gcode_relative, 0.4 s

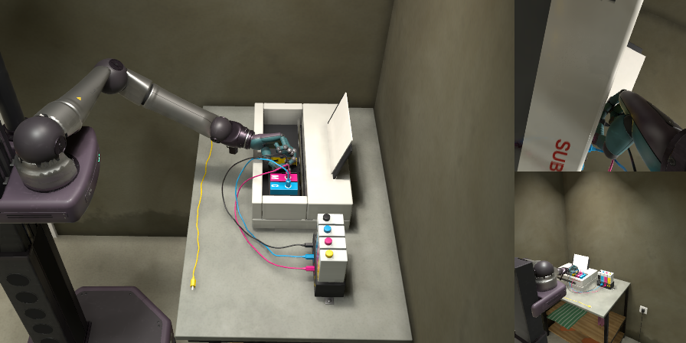R 670 211 149, 56 -77 -32, 83 54 14, 1, tips 17 34 106, 19 55 108, 7 45 63, -10 44 56, -22 41 51. Base. Camera 563 -1030 1448, 1 69 -73, 100 -1 0

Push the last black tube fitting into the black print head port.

G91 G1 X-0.3 Y3.0 Z-4.1 A0.2 B-0.3 C0.0 S0.0
M100 (thumb) 0.6 1.0 -0.7
